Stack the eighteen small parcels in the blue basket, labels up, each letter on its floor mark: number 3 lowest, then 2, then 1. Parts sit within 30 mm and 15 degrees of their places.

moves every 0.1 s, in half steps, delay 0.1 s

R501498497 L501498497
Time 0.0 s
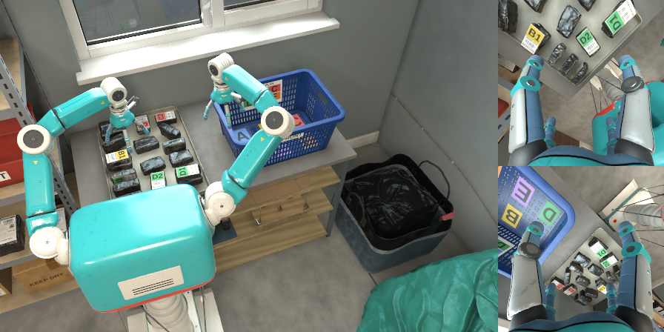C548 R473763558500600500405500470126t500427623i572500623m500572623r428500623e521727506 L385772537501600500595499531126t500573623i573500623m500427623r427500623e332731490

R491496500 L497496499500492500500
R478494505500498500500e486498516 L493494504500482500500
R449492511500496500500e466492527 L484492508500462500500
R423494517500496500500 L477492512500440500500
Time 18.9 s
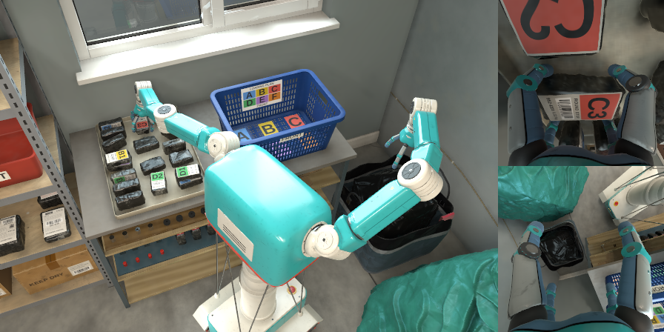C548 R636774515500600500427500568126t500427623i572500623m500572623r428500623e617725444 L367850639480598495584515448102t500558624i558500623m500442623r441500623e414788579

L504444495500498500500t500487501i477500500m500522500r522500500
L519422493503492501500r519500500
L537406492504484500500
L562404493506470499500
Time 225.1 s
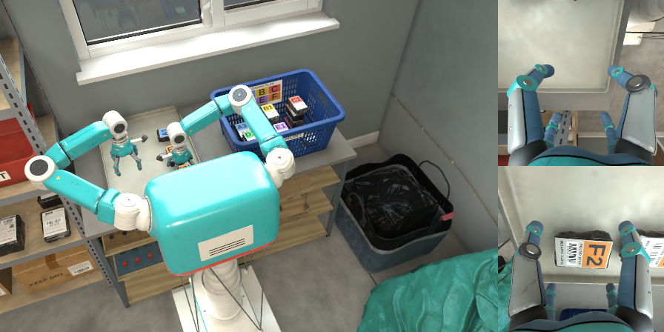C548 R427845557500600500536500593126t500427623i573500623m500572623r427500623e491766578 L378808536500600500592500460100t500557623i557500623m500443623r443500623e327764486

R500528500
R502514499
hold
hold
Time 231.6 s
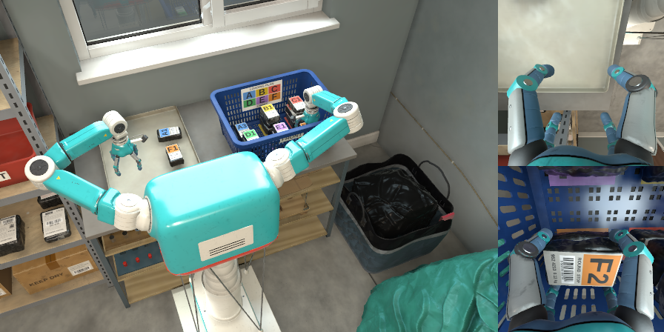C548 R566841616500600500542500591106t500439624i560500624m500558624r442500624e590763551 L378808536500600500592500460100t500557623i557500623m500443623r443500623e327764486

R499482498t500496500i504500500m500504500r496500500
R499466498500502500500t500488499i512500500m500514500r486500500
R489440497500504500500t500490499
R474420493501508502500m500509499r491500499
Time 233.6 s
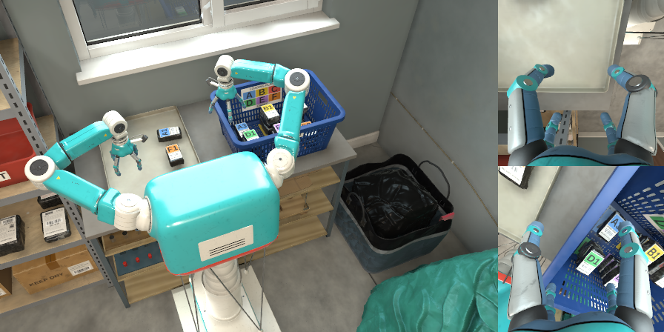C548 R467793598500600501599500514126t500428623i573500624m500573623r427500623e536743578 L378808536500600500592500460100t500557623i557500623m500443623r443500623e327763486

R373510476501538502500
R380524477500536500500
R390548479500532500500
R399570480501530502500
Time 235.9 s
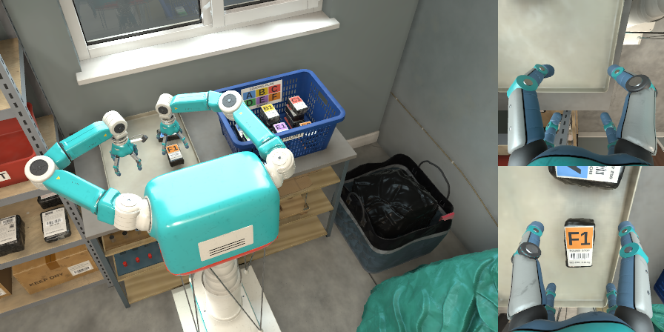C548 R412834588499600500592501460126t500428623i573500624m500573623r427500623e482767573 L378808536500600500592500460100t500557623i557500623m500443623r443500623e327764486

R499566489
R501558493
R503540496
R502522499
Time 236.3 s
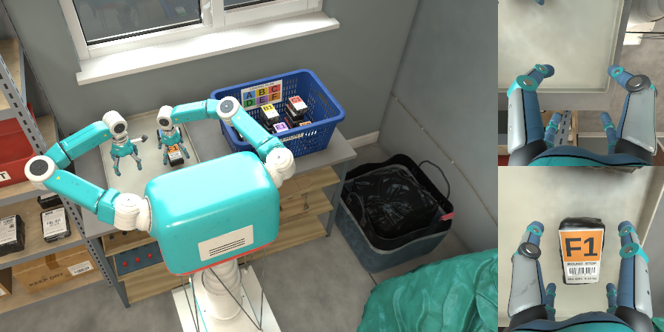C548 R412848586501600500591499459126t500428623i573500624m500573623r427500623e480775572 L378808536500600500592500460100t500557623i557500623m500443623r443500623e327764486

hold
hold
hold
R500498500t500508500i492500499m500491500r508500500
R500500500t500512500i488500499m500488500r512500500
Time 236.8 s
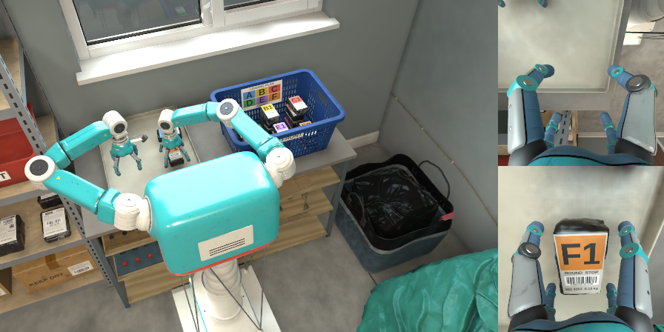C548 R412850586500600500591500459126t500428623i573500624m500573623r428500623e480775572 L378808536500600500592500460100t500557623i557500623m500443623r443500623e327764486

R501500497t500511500i490500499m500488500r511500500
Rt500509499i490500499m500489499r510500499
Rt500506500i489500500m500489500r511500500
Rt500505500i495500500m500495500r509500500
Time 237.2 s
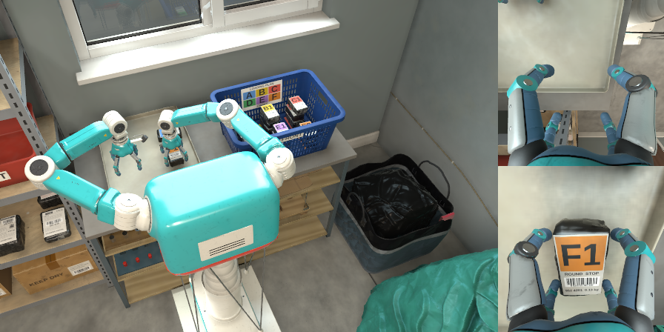C548 R412851586501600500591500459103t500441623i559500623m500558623r442500623e480776572 L378808536500600500592500460100t500557623i557500623m500443623r443500623e327764486

Rt500497501i496500501m500496501r504500501
Rt500502501i488500501m500487501r512500501
R500488500t500509502i478500500m500478500r521500500
R502478499t500513502i479500500m500477500r523500500
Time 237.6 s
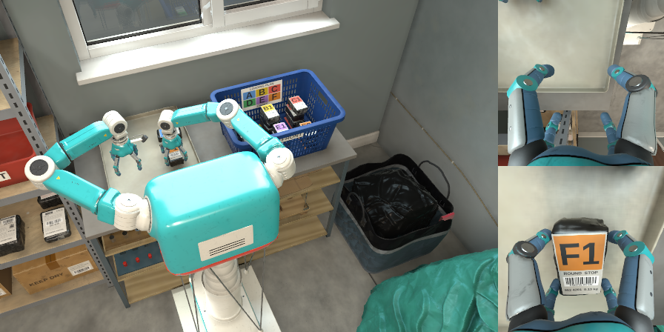C548 R412850586501600500591500459101t500441624i555500623m500555623r443500623e480775572 L378808536500600500592500460100t500557623i557500623m500443623r443500623e327764486

R506460499t500512501e510466502
R515440499e518454509
R532420506e542442516
R552406509i481499500m499479499r523499500
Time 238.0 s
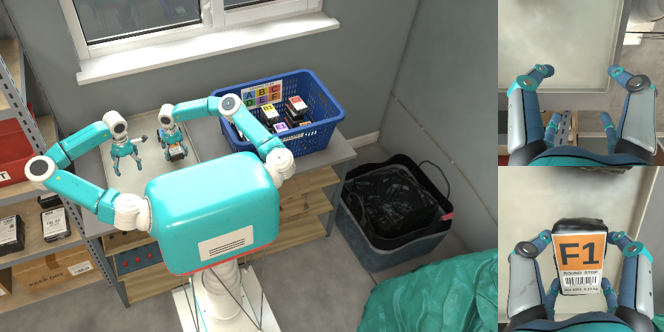C548 R415839587500600500591500459100t500442624i554500624m500555624r443500623e485766574 L377808536500600500592500460100t500557623i557500623m500443623r443500623e327763486

R567400512i481499500m499479499r523499500
R578398511
R582396514i481499500m499479499r523499500
R582394514498500501500i481499499m499479499r523499499
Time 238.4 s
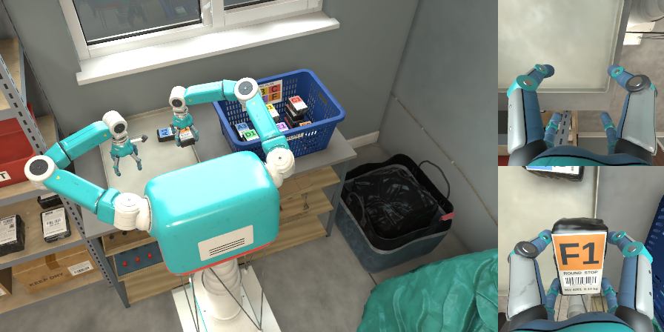C548 R432817590500600501591500459100t500442624i555500624m500555624r444500624e502751578 L378808536500600499592500460100t500557623i557500623m500443623r443500623e327763486

R582396514i481498499m499479499r523498499
R584400515i481498499m499479499r523498499
R592410515i481498499m498479499r523498499
R599426516i481498499m498479499r523498499e589466485
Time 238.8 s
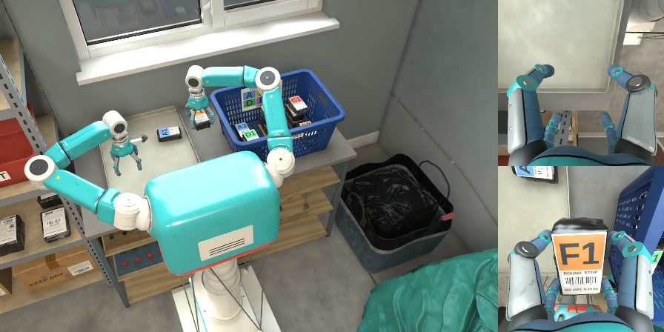C548 R450796594500600500591500459100t500442624i554500624m500555624r444500624e522741578 L378808536500600500592500460100t500557623i557500623m500443623r443500623e327763486

R609448520i481498500m498479499r523498500
R619472521i481498500m498479499r523498500
R625492523i481498499m498479499r523498499
R627508522i481497499m498479499r523497499
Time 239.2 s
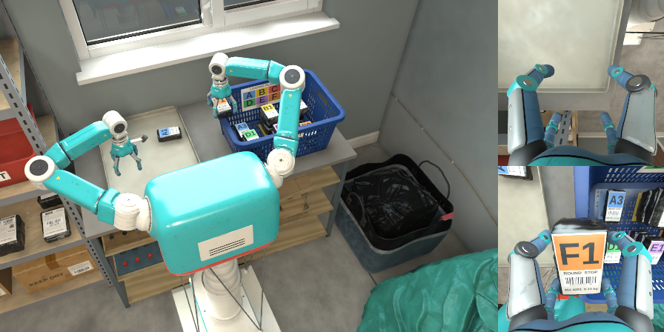C548 R476790599500600500591500459100t500442624i555500624m500555624r444500624e544739574 L378808536500600500592500460100t500557623i557500623m500443623r443500623e327764486

R625520523i481497499m498479499r523497499
R624530521i481497499m497479499r523497499e594524469
R622536522i481497499m497479499r523497499e589526463
R621538520i481497499m497479499r523497499e582532462
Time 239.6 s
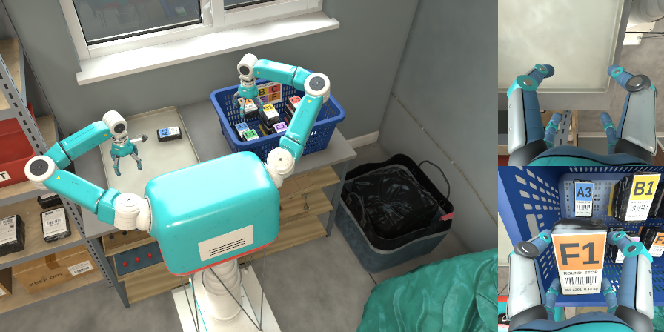C548 R503796604500600500591500459100t500442624i554500624m500555624r444500624e566745567 L378808536500600500592500460100t500557623i557500623m500443623r443500623e327764486

R621540520i481497499m497479499r523497499e575532458
R621540520i481497499m497479499r523497499e567528456
R621540520i482497499m497479499r523497499
R622540522i482497499m497479499r523497499
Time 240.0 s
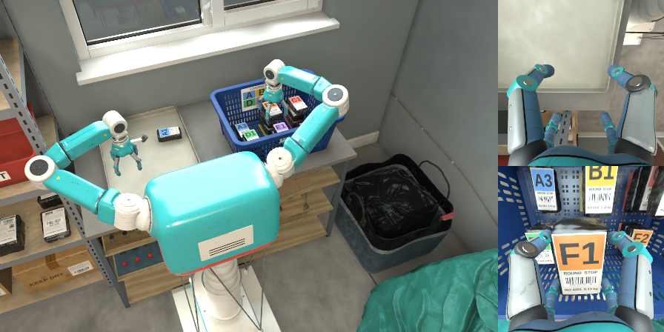C548 R529806609500600500591500459100t500442624i554500624m500555624r444500624e581752558 L378808536500600500592500460100t500557623i557500623m500443623r443500623e327763486

R622540522i482496499m497479499r523497499
R619538521i482496499m497479499r523496499
R611536519t499511501i482496500m497479499r524496499
R601532517500500500500t499511501i482496500m497479499r524496499
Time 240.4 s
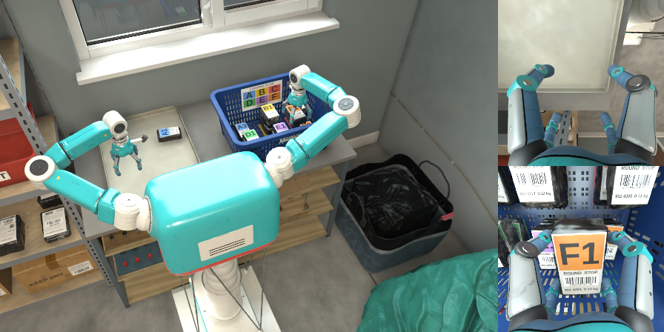C548 R555815614500600500591501459100t500442624i555500624m500555624r444500624e589756550 L378808536500600500592500460100t500557623i557500623m500443623r443500623e327763486

R574522513t499511501i482496500m497479499r524496499
R547512507i482496499m496480499r523496499
R522504502i482496499m496480499r523496499
Ri482496499m496480499r524496499
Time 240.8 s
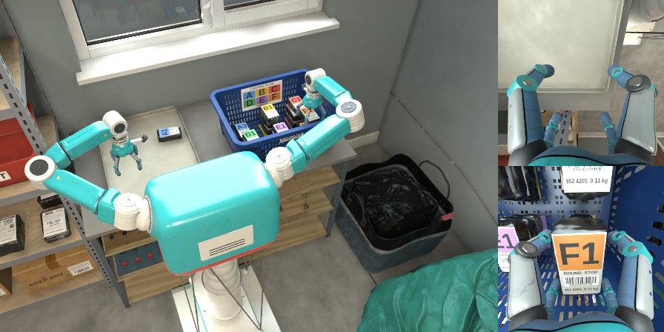C548 R567819616499600500591501459100t500442624i555500624m500555624r444500624e591758548 L378808536500600500592500460100t500557623i557500623m500443623r443500623e327763486

Rt499512501i482496500m496480499r524496499
Rt499512501i482496500m496480499r524496499
Rt499512501i482496500m496480499r524496499
Ri482496499m496480499r524496499
R499504498i482496499m496480499r524496499
R499520498t499512501i483496500m496480500r524496499
R501538497t499512501i483495500m496480500r524495499
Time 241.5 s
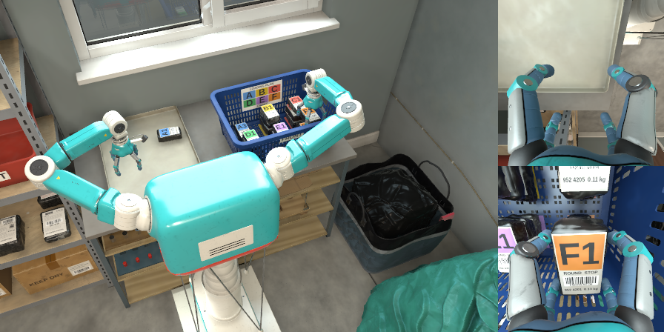C548 R566820616500600500591500459100t500442624i555500623m500555623r444500624e591758548 L378808536500600500592500460100t500557623i557500623m500443623r443500623e327763486

R501546497t499512501i483495500m496480500r524495499
R501540497502502499500t499512501i483495500m496480500r524495499
R502524499t499512501i483495500m496480500r525495499
R500510500t499512501i483495500m496480500r525495499
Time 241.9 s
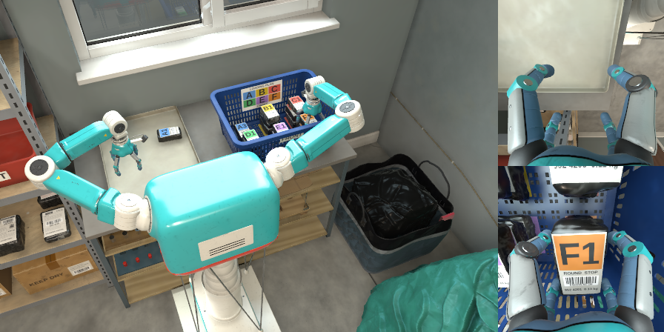C548 R567830616500600501591500459100t500442624i555500624m500555624r444500624e591759549 L378808536500600500592500460100t500557623i557500623m500443623r443500623e327763486

Rt499512501i483495500m496481500r525495499
Rt499512501i483495500m496481500r525495499
Rt499512501i483495500m496481500r524495499
Rt499512501i483495500m495481500r525495499
Rt500506501i491497501m498490501r512497501 L500490500
R501498497t500501500i500500501m500500501r500500501 L500478500
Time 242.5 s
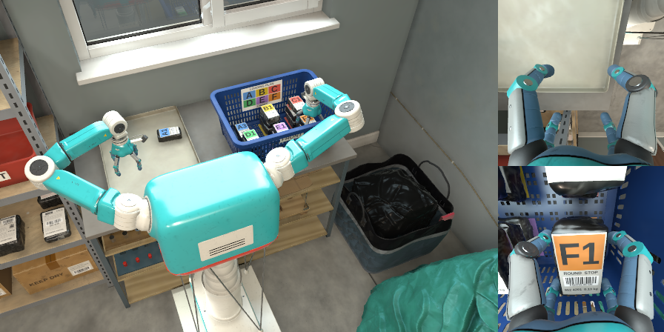C548 R566831616500600501591501458100t500442624i555500623m500555624r444500624e591759549 L378808536500600500592500460100t500557623i557500623m500443623r443500623e327763486

Rt500498500i501500500m500501500r499500500 L501456497
Rt500497500i502500500m500502500r498500500 L501432497
R502488499t500496500i503500500m500503500r497500500 L502416499
R502474499t500493500i509500500m500508500r492500500 L502414499
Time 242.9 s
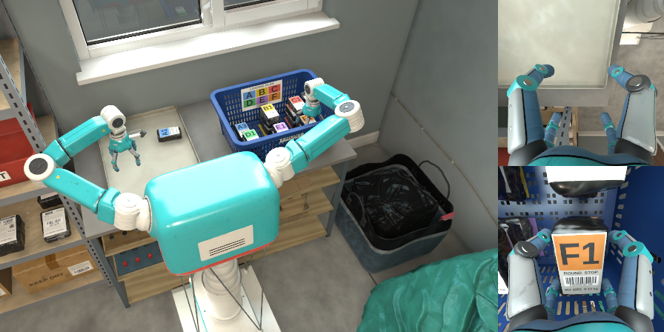C548 R566830616500600501591500458106t500439624i557500624m500558624r441500624e591759549 L378797536500600500592500460100t500557623i557500623m500443623r443500623e328758486

R500448500t500493499i511500499m500511499r489500499 L501426497e512462498
R499418498i508500499m500508499r493500499 L499448498e511460490
R501392497498500501500t500499499m500504499r498500499 L499468498e507474492
R501374497 Le503490496
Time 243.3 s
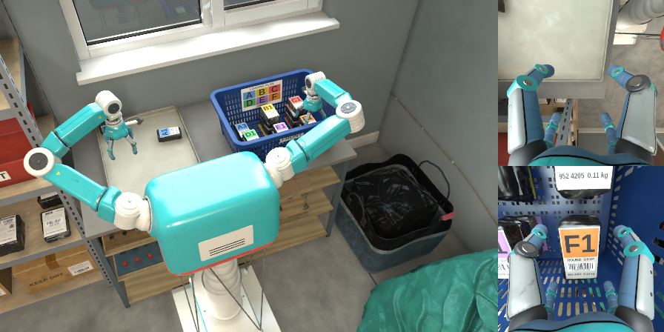C548 R567817616500600501591500458122t500432623i567500623m500568623r432500623e591757547 L378783536500600500592500460100t500557623i557500623m500443623r443500623e331751485

R500370500
R500374500e483474511
R502398499498500501500
R499428498
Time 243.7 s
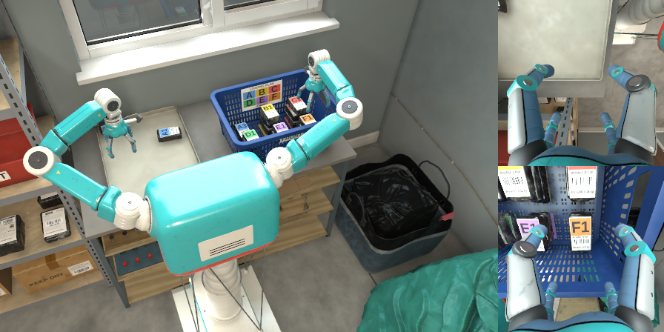C548 R567790616500600500591501459122t500433623i567500623m500568623r433500623e588753549 L378783536500600500592500460100t500557623i557500623m500443623r443500623e331750485

R500460500
R500482500
hold
hold
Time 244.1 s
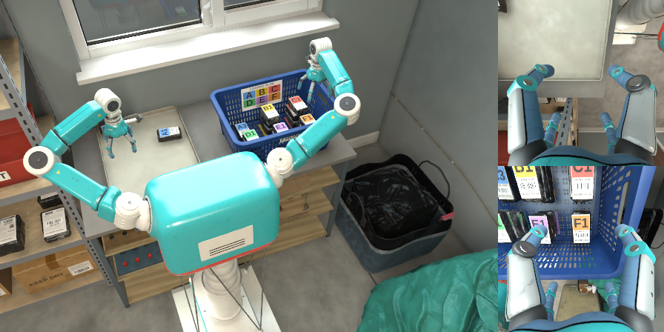C548 R567783616499600500591500459122t500433623i567500623m500568623r433500623e587751550 L378783536500600500592500460100t500557623i557500623m500443623r443500623e331750485

hold
hold
hold
R502500499
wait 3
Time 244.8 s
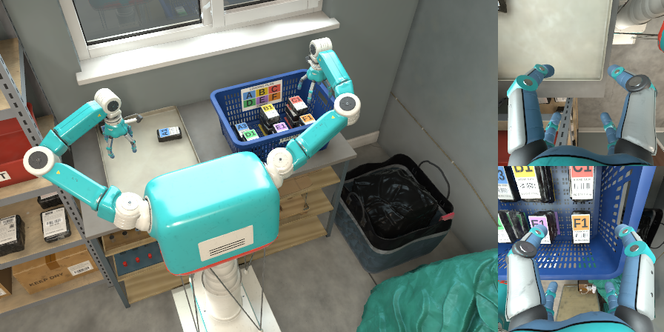C548 R567783617499600500591500459122t500433623i567500623m500568623r433500623e587752550 L378783536500600500592500460100t500557623i557500623m500443623r443500623e331750485

B498500496
B492500483
B485500465
R506494490 L505494493502502499500 B478500451
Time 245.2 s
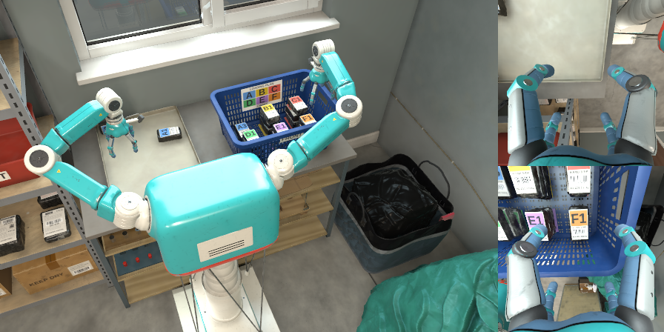C548 R574783609500600499589500454122t500433623i567500623m500568623r433500623e591752541 L381783537500600499590500456100t500557623i557500623m500443623r443500623e332750488

R503496494 B473499440
R501498497 L500498500 B472498432
L501498502 B473497428
B476496430
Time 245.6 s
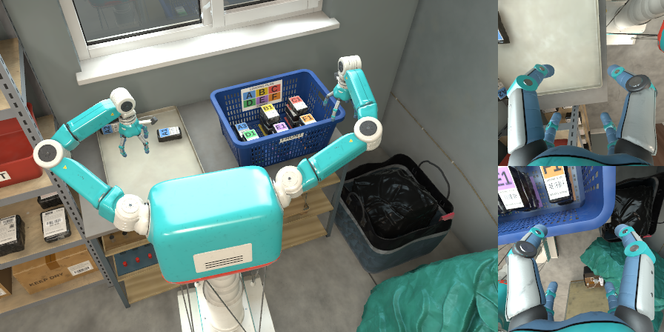C548 R595783580499600500582501442122t500433623i567500623m500568623r433500623e602752511 L394782537501600500582500443100t500557623i557500623m500443623r443500623e338751495

L500498500 B482494439
B490493455
hold
R498498505 L496500502
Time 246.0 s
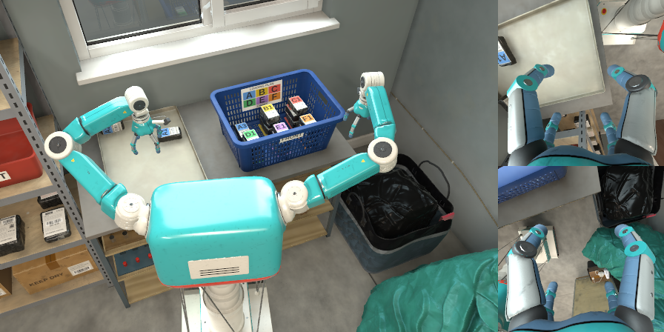C548 R608783561499600500575501434122t500433623i567500623m500568623r433500623e607752491 L403782540500600500576500435100t500557623i557500623m500443623r443500623e344751504

R495496503
hold
hold
hold
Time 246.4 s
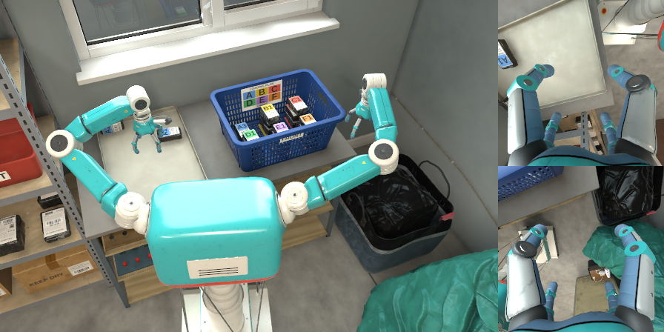C548 R608783560499600500575501433122t500433623i567500623m500568623r433500623e607752491 L403783539501600500575500434100t500557623i557500623m500443623r443500623e344751504

hold
hold
hold
hold
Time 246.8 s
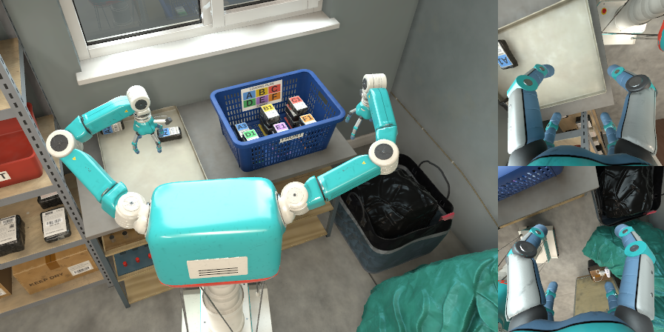C548 R608783560499600500575500433122t500433623i567500623m500568623r433500623e608752491 L403783539501600500575500434100t500557623i557500623m500443623r443500623e344751504

B500500497
B498500487
B497500473
R502496495 B496499459
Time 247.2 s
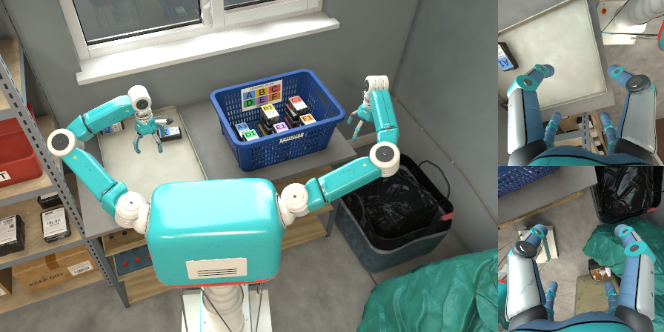C548 R611783553499600500572500431122t500433623i567500623m500568623r433500623e608752484 L406783540501600500573500431100t500557623i557500623m500443623r443500623e345751507

R503498496 L503498501 B494499446
B492498435
R501498497 B491496427
B490494422
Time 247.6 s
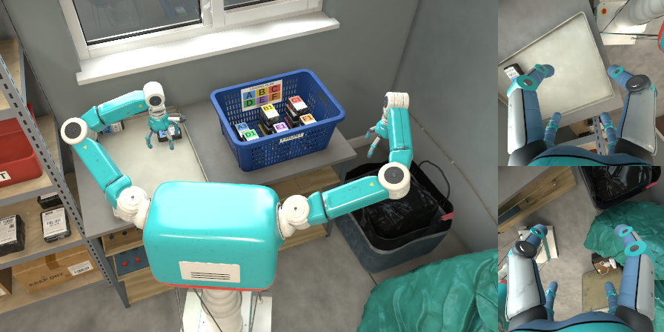C548 R624783526499600500560500420122t500433623i567500623m500568623r433500623e611752458 L420783546501600500561500421100t500557623i557500623m500443623r443500623e355751523

R502498499 B490492418
L502498499 B491491416
B492489418
B494487427
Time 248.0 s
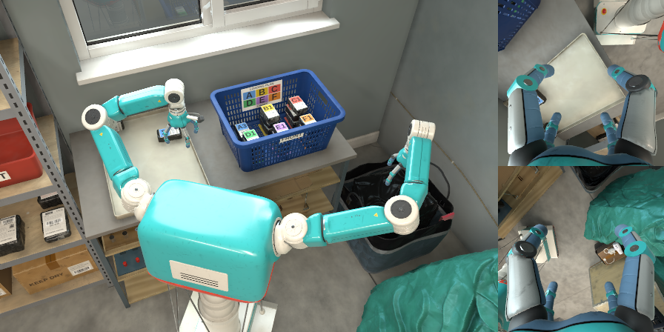C548 R635783489499600500543501410122t500433623i567500623m500568623r433500623e607752426 L438783549500600500544500410100t500557623i557500623m500443623r443500623e369751540

L498498501 B496485439
R499498503 B497483457
L498498501 B498482475
R497496504
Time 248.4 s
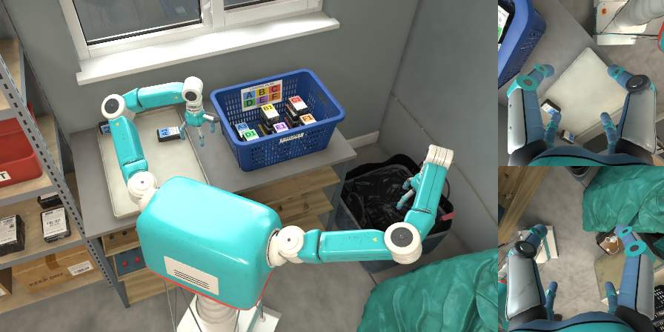C548 R637783468499600500532500405122t500433623i567500623m500568623r433500623e603752408 L450783552500600500533499406100t500557623i557500623m500443623r443500623e381751551

hold
hold
L496498497
R500498500
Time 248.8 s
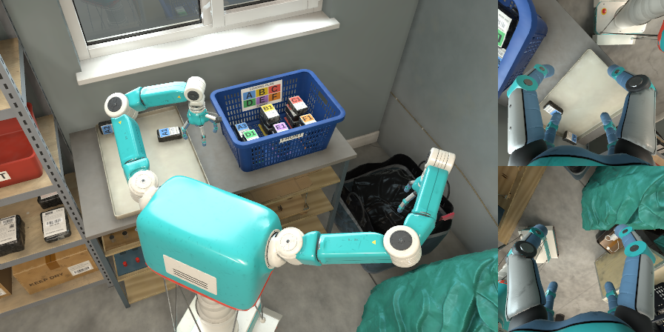C548 R638783467499600500531500405122t500433623i567500623m500568623r433500623e603752407 L451783552500600500532500405100t500557623i557500623m500443623r443500623e381751552

hold
hold
L499496498
hold
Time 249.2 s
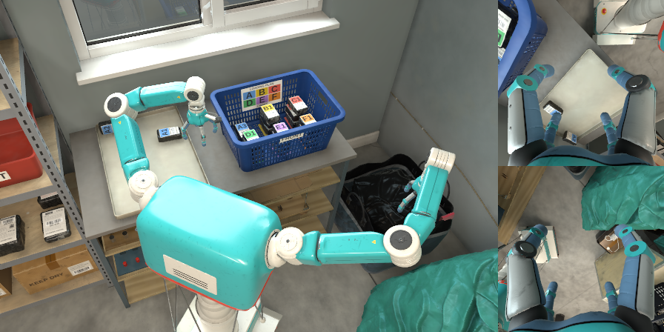C548 R638783467499600500531500405122t500433623i567500623m500568623r433500623e603752407 L451783552500600500532500405100t500557623i557500623m500443623r443500623e381751552

hold
B501500497
B503500485
B506500466
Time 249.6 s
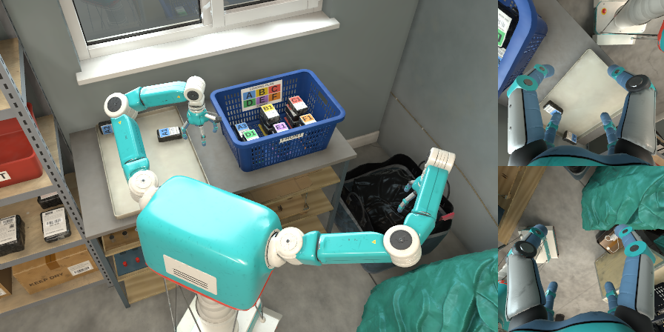C548 R638783465499600500530500405122t500433623i567500623m500568623r433500623e602752406 L452783553501600500530499405100t500557623i557500623m500443623r443500623e383751554

R502498495 L502498499 B509499451
B511497446
R500498500 B512496444
L502498499 B512494450
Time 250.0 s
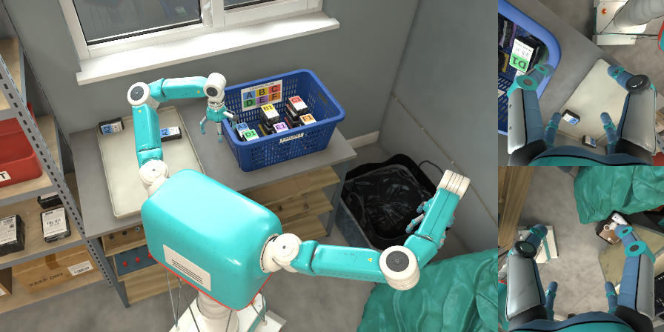C548 R640783437499600500512500401122t500433623i567500623m500568623r433500623e594752386 L474783558500600500512500401100t500557623i557500623m500443623r443500623e406751571

B510492459
L500498500 B507490473
B503488489
R496496502 L493496499
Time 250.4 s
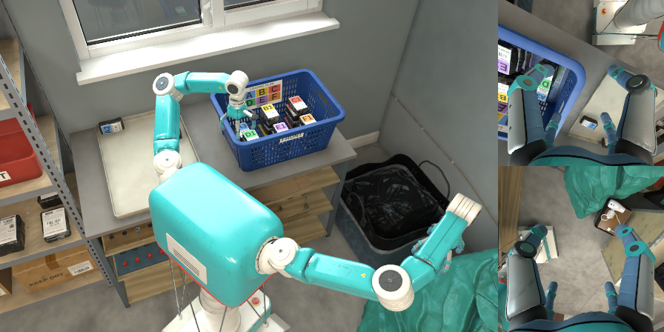C548 R641783423499600500501500400122t500433623i567500623m500568623r433500623e589752377 L488783560500600499502499400100t500557623i557500623m500443623r443500623e421751581

L494496497
hold
hold
hold
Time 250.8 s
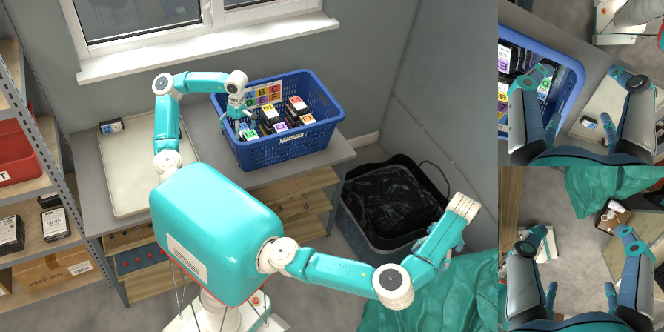C548 R641783424499600500502500400122t500433623i567500623m500568623r433500623e589752378 L487783560500600500503500400100t500557623i557500623m500443623r443500623e420751581

hold
L483498507501488502500t500495500i494500500m500505500r505500500 B500500500
L464498514502472504500
L436502529505450504500r505500500
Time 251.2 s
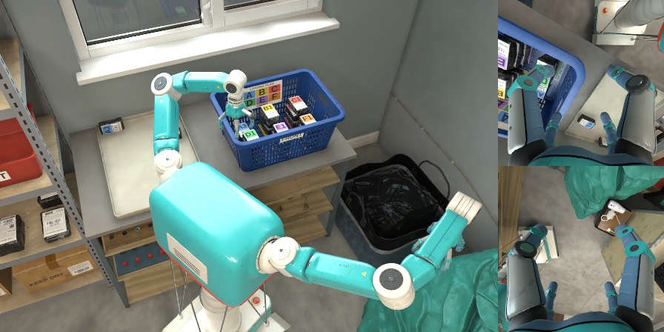C548 R641783426499600500502500400122t500433623i567500623m500568623r433500623e590752378 L484783563499600500513500401094t500553623i553500623m500446623r446500623e417751581

L408502536507432505500t500498500i497500500m500504500r504500500
R495494494 L393504545508418507500
L390510553510410506500t500498500
L385514553512408505500t500499500i494500500m500505500r505500500
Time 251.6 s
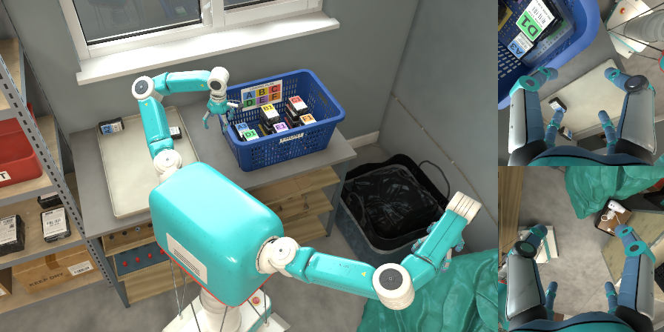C548 R641783425499600500502500400122t500433623i567500623m500568623r433500623e590752378 L462785572493600504566507425088t500551623i550500623m500449623r450500623e396752575

L382516550514410506500t500494500i487500499m500512499r512500499
R498498496 L385518551516410505500t500499500i497500500m500503500r503500500
L385520553516410505500i504500500m500497500r496500500
L385522553518410504500
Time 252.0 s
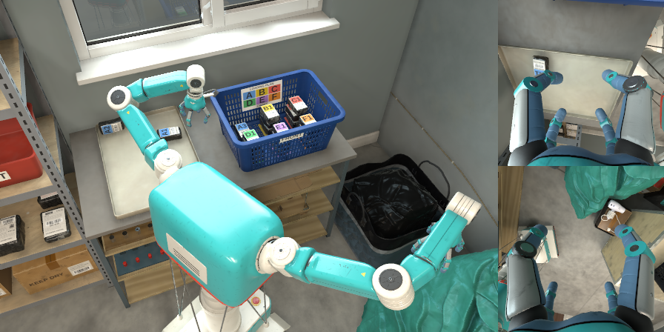C548 R641783424499600500502500400122t500433623i567500623m500568623r433500623e590752377 L436789584486599507598515485080t500549623i545500623m500455623r455500623e375754563

L385522551522410502500r495500500
L385524551525410500500e445508438
L385528553525410500500
L385530553527412500500
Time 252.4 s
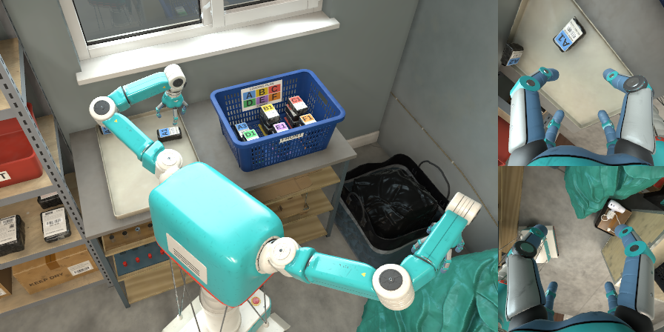C548 R640783424499600500502500400122t500433623i567500623m500568623r433500623e589752377 L410795596478597511584513553085t500550623i549500623m500451623r450500623e363756549

L385532551529414499500
L385532551530414498500
R500496500 L385534553530414498500e485502472
L385538553532414497500e490504480
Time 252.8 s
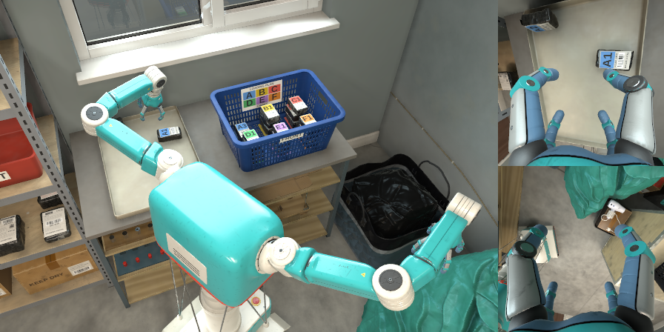C548 R641783424499600500502500400122t500433623i567500623m500568623r433500623e589752377 L385803608471594515532495594085t500550623i549500623m500451623r450500623e359755541

R499498503 L385540551536414495500e494502488
L386542550537416494500e497500495
L387544552537418494500e503504510
R500498500 L390546553537420494500e508506520
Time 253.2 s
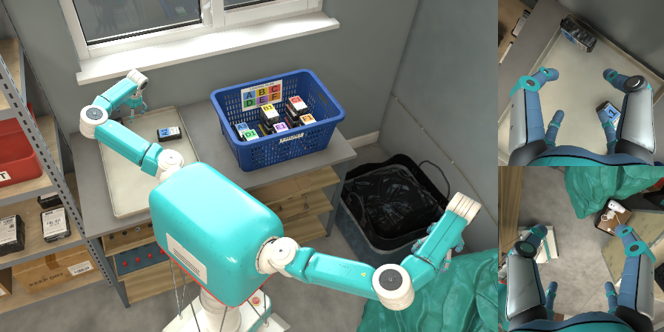C548 R640783424500600500502501400122t500433623i567500623m500568623r433500623e589752377 L359813619464591518469470590085t500550623i549500623m500451623r450500623e358756540

L393548554538422491500e512508528
L401546552537430492500e517512541
L413542550532440492500
L438530541524456494500
